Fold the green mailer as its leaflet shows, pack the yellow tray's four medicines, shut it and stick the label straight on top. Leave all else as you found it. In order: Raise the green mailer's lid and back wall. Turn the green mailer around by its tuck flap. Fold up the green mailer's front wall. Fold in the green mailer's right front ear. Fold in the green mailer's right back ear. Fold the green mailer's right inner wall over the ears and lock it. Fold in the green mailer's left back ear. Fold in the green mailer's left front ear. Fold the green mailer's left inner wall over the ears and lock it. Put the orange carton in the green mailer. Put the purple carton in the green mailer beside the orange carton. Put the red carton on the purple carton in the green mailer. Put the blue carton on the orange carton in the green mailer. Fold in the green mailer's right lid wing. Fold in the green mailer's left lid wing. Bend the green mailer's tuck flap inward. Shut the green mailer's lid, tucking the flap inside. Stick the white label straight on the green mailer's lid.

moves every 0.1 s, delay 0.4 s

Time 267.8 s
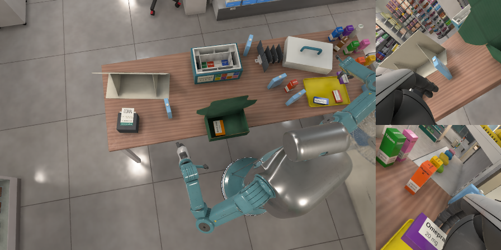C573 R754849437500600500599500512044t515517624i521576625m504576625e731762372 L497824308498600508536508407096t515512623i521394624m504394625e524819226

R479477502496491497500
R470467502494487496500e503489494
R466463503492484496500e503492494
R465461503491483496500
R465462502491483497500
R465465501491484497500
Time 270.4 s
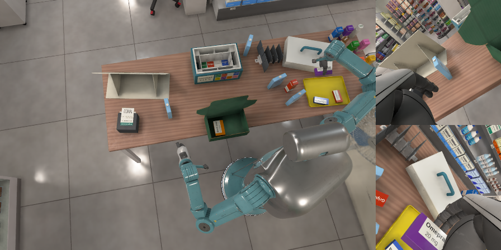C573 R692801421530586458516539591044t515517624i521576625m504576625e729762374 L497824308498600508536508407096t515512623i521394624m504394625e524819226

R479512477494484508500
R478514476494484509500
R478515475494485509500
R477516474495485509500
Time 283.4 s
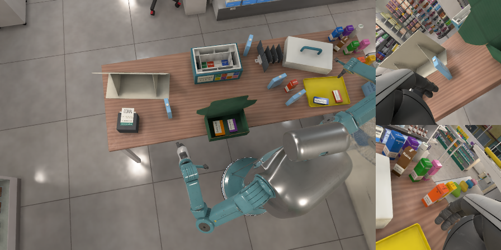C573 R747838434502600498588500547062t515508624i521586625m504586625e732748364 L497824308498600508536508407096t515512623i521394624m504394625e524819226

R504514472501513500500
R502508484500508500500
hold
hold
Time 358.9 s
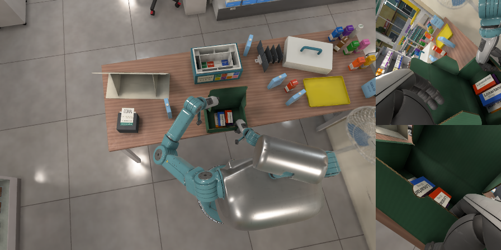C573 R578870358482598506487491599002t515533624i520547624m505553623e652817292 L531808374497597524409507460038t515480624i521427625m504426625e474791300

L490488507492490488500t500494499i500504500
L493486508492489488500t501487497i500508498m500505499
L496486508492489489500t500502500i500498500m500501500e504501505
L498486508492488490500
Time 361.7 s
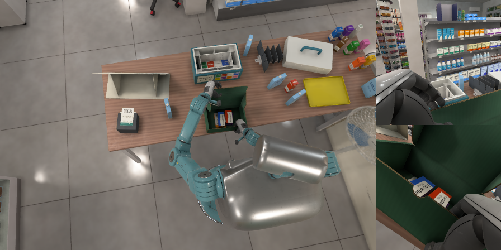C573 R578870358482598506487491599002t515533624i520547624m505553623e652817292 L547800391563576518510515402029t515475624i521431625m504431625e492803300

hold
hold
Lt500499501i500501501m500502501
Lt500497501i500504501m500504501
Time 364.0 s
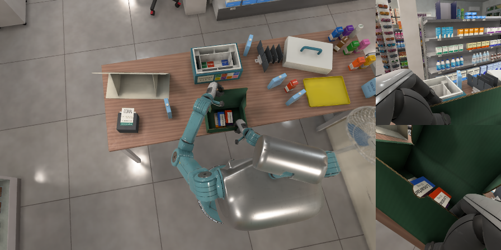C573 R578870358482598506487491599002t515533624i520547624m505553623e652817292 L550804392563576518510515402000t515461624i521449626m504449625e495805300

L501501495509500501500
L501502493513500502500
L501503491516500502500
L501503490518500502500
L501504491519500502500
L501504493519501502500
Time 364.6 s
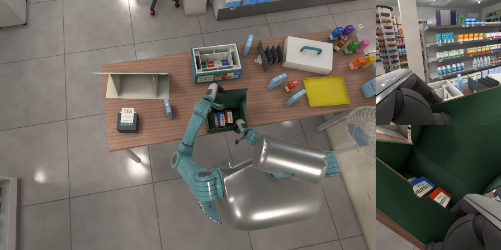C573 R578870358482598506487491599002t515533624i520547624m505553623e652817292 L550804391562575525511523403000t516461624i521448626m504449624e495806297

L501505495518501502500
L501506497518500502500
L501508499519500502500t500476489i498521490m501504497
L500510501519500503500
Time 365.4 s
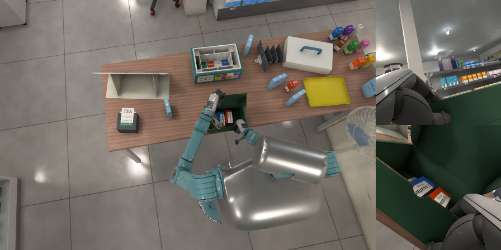C573 R578870358482598506487491599002t515533624i520547624m505553623e652817292 L551806386559554560508570429000t517460624i521447626m505450624e494813278

L499529509514500503500
L499527508509500502500t501480491m500509497
L499521507505500501500
L499513505t503477489i499519491m500510495
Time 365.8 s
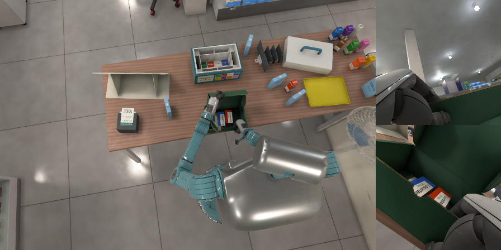C573 R578870358482598507487491599002t515533624i520547624m505553623e652817292 L550809388558537573506587451000t516459623i520447626m505447625e494813277

L500509503
L500508502498500501500
L499507502
hold
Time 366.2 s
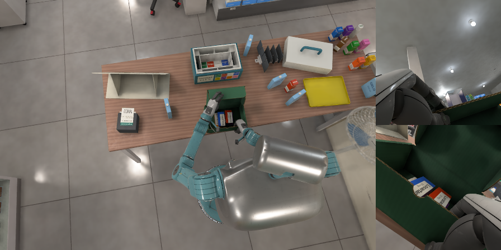C573 R578870358482598506487491599002t515533624i520547624m505553623e652817292 L550816391557527578505593464000t514461624i520450625m505446626e496813282

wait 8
Lt505476489i499517492
hold
hold
hold
hold
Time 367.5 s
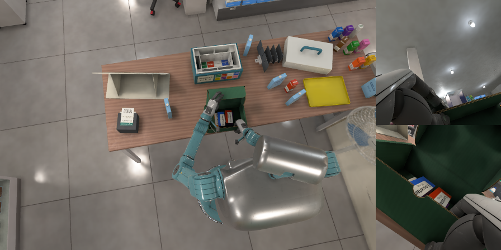C573 R578870358482598506487491599002t515533624i520547624m505553623e652817292 L550817391557527578504593465000t514461624i520449625m505446626e496813282

hold
L499506502
L500500499495500500500
L500494496492500500500
L500490491489500499500
L501489487487500499500
L501490486488500499500
L501492488490500499500
L500496494494500499500
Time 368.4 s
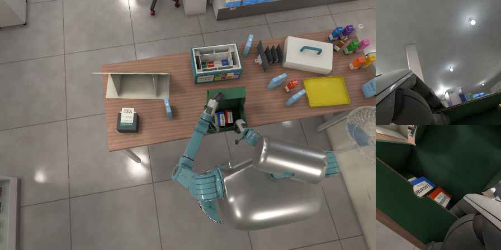C573 R578870358482598506487491599002t515533624i520547624m505553623e652817292 L550815390557530576504592460000t514461624i519450625m505447625e495813280

hold
L499501501499500500500t505475489i500518492m500507497
hold
hold
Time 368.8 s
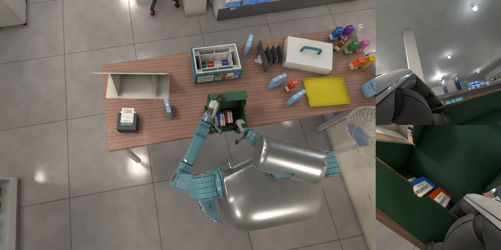C573 R578870358482598506487491599002t515533624i520547624m505553623e652817292 L551810383557541571505584446000t515461624i519449625m505448625e494814273

Lt503481492i499514494m500505497
Lt501493498i499505498m500502499
Lt499500500i499499500m500499500
Lt499501500i498499500m500499500
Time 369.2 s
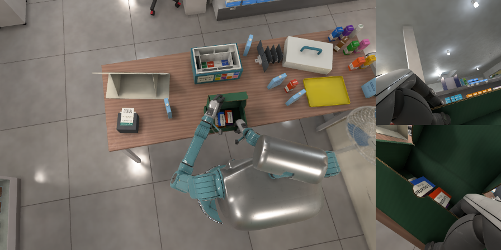C573 R578870358482598506487491599002t515533624i520547624m505553623e652817292 L551810383558543570506583444000t516461624i521449626m505448625e494814272

Lt500502500i499498500m500498500
Lt500502500i499498500m500498500
Lt500505500i500493500m500494500
Lt500510500i500485499m500489500
Lt500515500i501481499m500485500
Lt500518500i501482499m500483500
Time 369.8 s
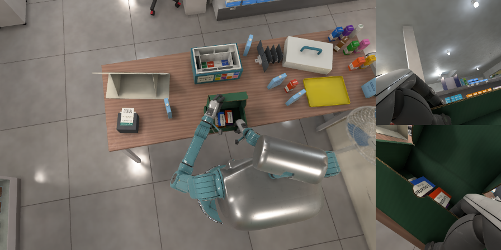C573 R578870358482598506487491599002t515533624i520547624m505553623e652817292 L551810383558543570506583444002t515463624i520447626m504446625e494814272

Lt500519500i501484500m500482500
Lt500519500i500484500m500482500
Lt500516500i500485500m500484500
Lt500508500
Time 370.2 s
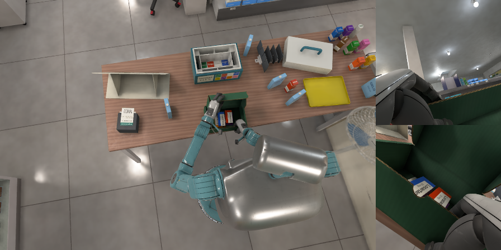C573 R578870358482598506487491599002t515533624i520547624m505553623e652817292 L551810383557543570506583444023t515473624i520433625m504435625e494814272

hold
Li500499500
hold
hold
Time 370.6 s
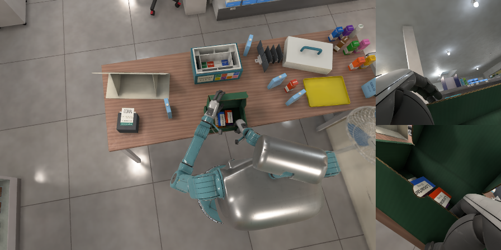C573 R578870358482598506487491599002t515533624i520547624m505553623e652817292 L551810383557543570506583444067t515495625i521413625m504413625e494814272

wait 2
L500500500
L498498497
L494496493
L490494489
L488492487
L487491485
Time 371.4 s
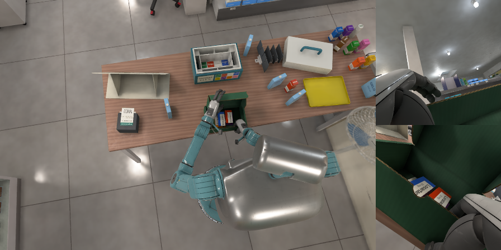C573 R578870358482598506487491599002t515533624i520547624m505553623e652817292 L551810383558543570506583444075t515498625i521408625m504408625e494814272

L487491485
L490492488
L493494492
L496497496
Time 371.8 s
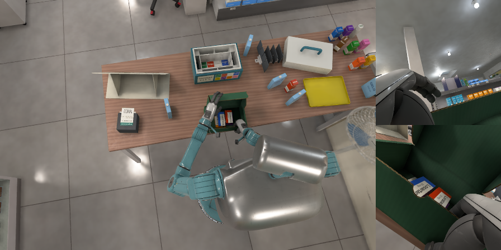C573 R578870358482598506487491599002t515533624i520547624m505553623e652817292 L547807378558543570506583444075t515498625i521408625m504408625e490813268

hold
hold
hold
hold
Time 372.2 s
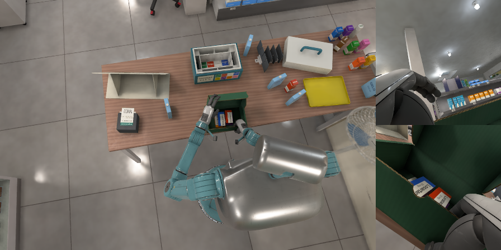C573 R578870358482598506487491599002t515533624i520547624m505553623e652817292 L543804373557543570506583444075t515498625i521408625m504408625e486811262

L500495503496501498500t500498500i500504500m500503500
L499489506492502497500t500493500i500509500m500508500
L498484508487504496500t500489500i500513500m500512500
L498482509484505494500t500489500i500506500m500510500
L497484510483504494500t500497500i500505500m500505500
L496487510482504495500t500497500m500502500
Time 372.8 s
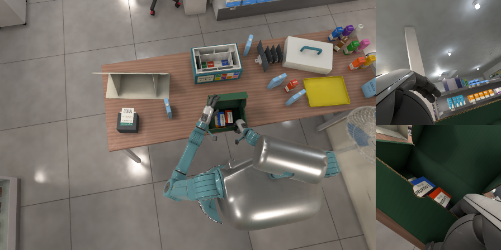C573 R578870358482598506487491599002t515533624i520547624m505553623e652817292 L543803373558544568506582443074t515498625i521409625m504409625e485811262

L496489510482504496500t500499500m500501500
L496491510482503496500t501487498i500508499m500505499
L497495510482503496500t500498500i500501500m500501500
L498497511482503497500i500499500
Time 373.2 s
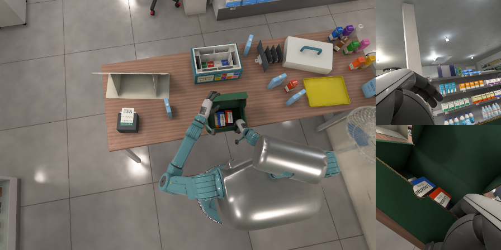C573 R578870358482598506487491599002t515533624i520547624m505553623e652817292 L542796376566552554508567426052t515487625i521420625m504420625e480807270

L500500512481502497500
L502502513481501497500i500498500
L504504514482501498500
L506506515482501498500
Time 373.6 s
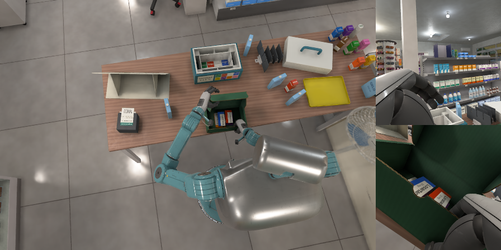C573 R578870358482598506487491599002t515533624i520547624m505553623e652817292 L541793379571560536507544411041t516480624i521426625m504424625e474801281

L509508516481500498500
L511510516481499498500
L514511517482499498500
L517512519482499498500
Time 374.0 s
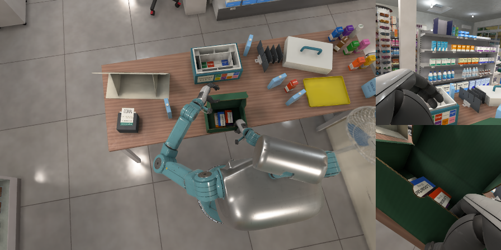C573 R578870358482598506487491599002t515533624i520547624m505553623e652817292 L542794383574565516506518402047t515484625i521422625m504422625e475796293

L520514520481499498500
L521515521482498498500
L520514518485498498500
L516511514489499499500
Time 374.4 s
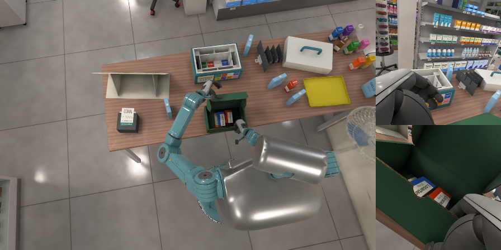C573 R578870358482598506487491599002t515533624i520547624m505553623e652817292 L547797389577564498506490401047t515484625i521422625m504422625e481793305

L509506508494499500500
hold
hold
hold
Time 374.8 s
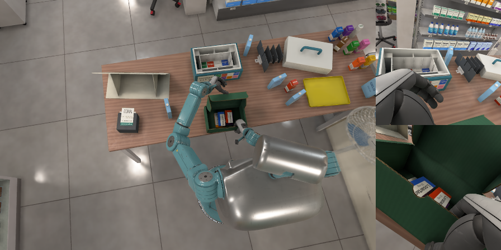C573 R578870358482598506487491599002t515533624i520547624m505553623e652817292 L555803396579559484507465407047t515484625i521422625m504422625e492788317

hold
hold
hold
L500501502
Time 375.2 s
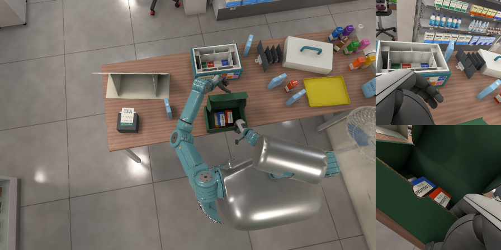C573 R578870358482598506487491599002t515533624i520547624m505553623e652817292 L558804398579558481508460409047t515484625i521422625m504422625e495787319

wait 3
L500503498
L500507496
L500511493
L501513491
L501514490
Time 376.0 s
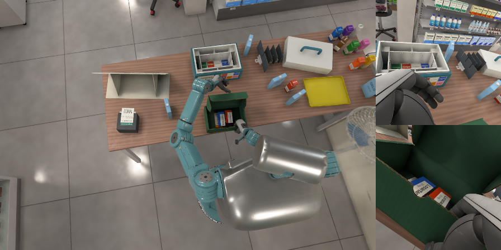C573 R578870358482598506487491599002t515533624i520547624m505553623e652817292 L558804398579559481508460409047t515484625i521422625m504422625e495787320

L501513489
L501512488
L501512488
L501512488
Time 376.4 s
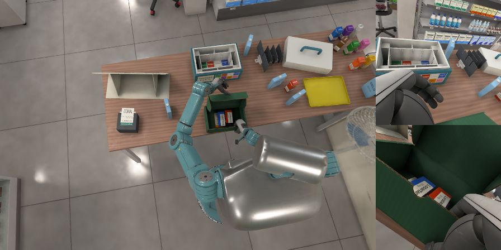C573 R578870358482598506487491599002t515533624i520547624m505553623e652817292 L558808395579559481508460409047t515484625i521422625m504422625e494790317

L502513489
L502514489t498499499
L502514489
L501512491
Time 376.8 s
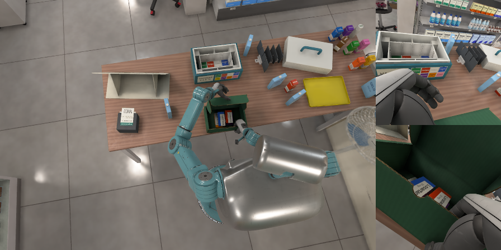C573 R578870358482598506487491599002t515533624i520547624m505553623e652817292 L558813390579558481508460409048t516485625i521422625m504422625e492794312

L500509494
L500506497
Lt497497500
Lt496497500
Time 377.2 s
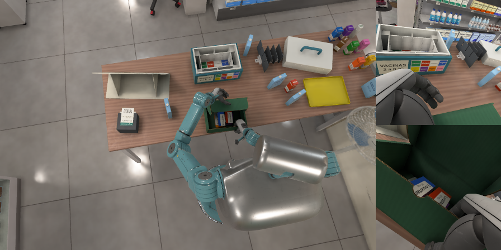C573 R578870358482598506487491599002t515533624i520547624m505553623e652817292 L559818385579558481508460409049t516486624i521422625m504422625e491797308

hold
Lt496496500
Lt496496500
L500503500501500500500t498499500i500504500m500504500
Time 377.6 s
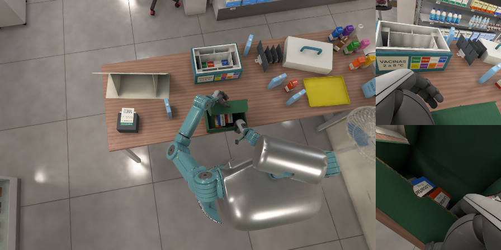C573 R578870358482598506487491599002t515533624i520547624m505553623e652817292 L559820383579558481508460409049t517486624i521422625m504422625e490798306

L500505497505500501500t499500500i500505500
L501507494510500501500t499497500i500501500m499500500
L501509491515500502500t499491499i500501500m500500499
L501510490517500502500
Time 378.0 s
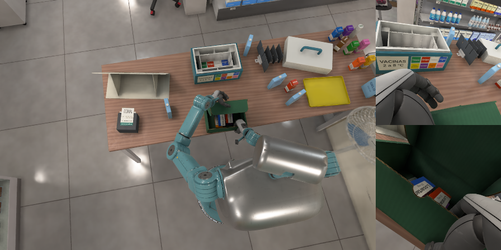C573 R578870358482598506487491599002t515533624i520547624m505553623e652817292 L559820383579558481508460409048t516486624i521422625m504422625e490798306

L501509491516500502500
L501507494513500502500i500501500
L501505498507500501500
Lt497497500
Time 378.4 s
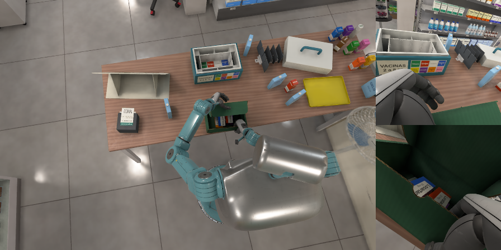C573 R578870358482598506487491599002t515533624i520547624m505553623e652817292 L559822381578561489508472404046t517486624i521425625m504424625e489802300

L500504501
hold
hold
hold
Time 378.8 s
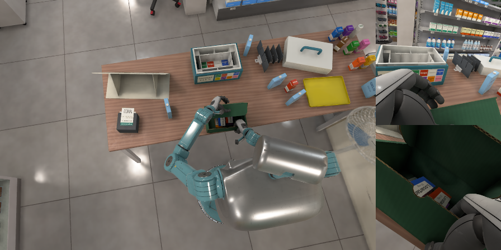C573 R578870358482598506487491599002t515533624i520547624m505553623e652817292 L560824378577563500509489401040t519480624i521426625m504425624e487805292

R501507497498501500500t501506498i500497499m500499500e500499501
R500504496498502500500t500501500i500499500m500499500
R499501496498502500500t500499500i500501500m500501500
R499497496499502500500t500497500i500501499m500502500
R499491497502501500500t500497500i500504500m500503500
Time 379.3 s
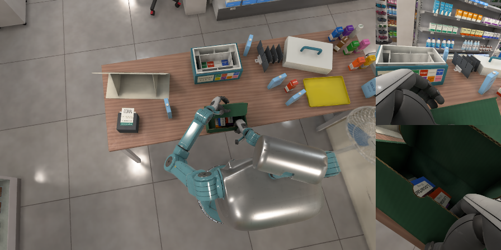C573 R578870358482598506487491599002t515533624i520547624m505553623e652817292 L560824378577563500508490401040t519480624i521426625m504425624e487805292

R499485497505500501500t500496500i500503499m500504500
R500479497509500501500t500492500i500514500m500509501
R502476497513500501500t500494500i500521497m500510502
R501477497516500502500t500497500i501517499
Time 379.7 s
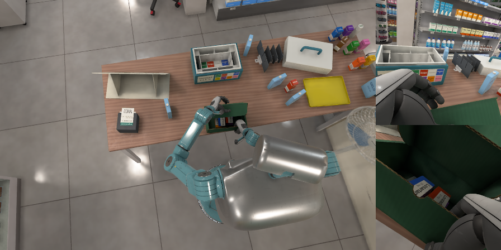C573 R578869357482598506490493599004t515533624i520549625m505554623e652817292 L560824378577563500508489401040t519481624i521426625m504425624e487805292

R501479496518500502500t500501500i501507500m499504501e508499484
R501480494518500502500i501500502m499502501
R501480492518500502500
R501482485514500502500
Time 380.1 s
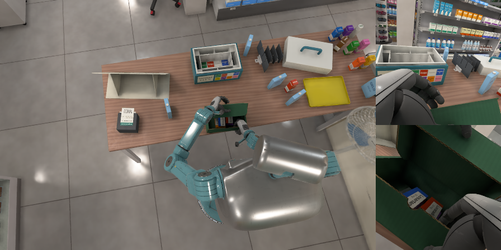C573 R578861356481597518490480597021t515526624i520561625m505562624e654817288 L560824378577563500508489401040t519480624i521426625m504425624e487805292

R502485479510500501500m500501500
R502489480506500501500
R502493485504500500500
R501497492
